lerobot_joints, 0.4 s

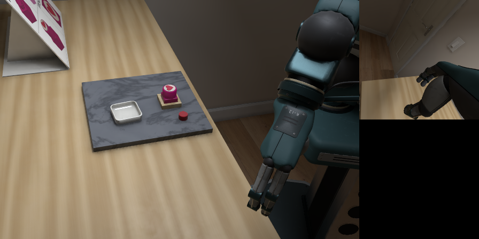R joints -64 9 98 33 1, 296 517 192, 1 6 -100, 45 89 6, 60, tips 15 10 124, 21 85 125, 4 84 125. Torso joints 468. Camera 418 901 628, 5 -77 -64, -99 -11 5
{"j1.pos": -63.9, "j2.pos": 9.2, "j3.pos": 97.6, "j4.pos": 32.8, "j5.pos": 1.1, "grip.pos": 62, "thumb_x.pos": 15.2, "thumb_y.pos": 9.9, "thumb_z.pos": 124.5, "index_x.pos": 21.1, "index_y.pos": 85.0, "index_z.pos": 125.4, "middle_x.pos": 4.1, "middle_y.pos": 84.3, "middle_z.pos": 125.4, "t1.pos": 468.1}

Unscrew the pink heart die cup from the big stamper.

{"j1.pos": -52.4, "j2.pos": -3.3, "j3.pos": 115.9, "j4.pos": 23.0, "j5.pos": 0.5, "grip.pos": 51, "thumb_x.pos": 15.2, "thumb_y.pos": 20.0, "thumb_z.pos": 123.5, "index_x.pos": 21.1, "index_y.pos": 77.0, "index_z.pos": 124.4, "middle_x.pos": 4.1, "middle_y.pos": 80.7, "middle_z.pos": 124.4, "t1.pos": 468.1}
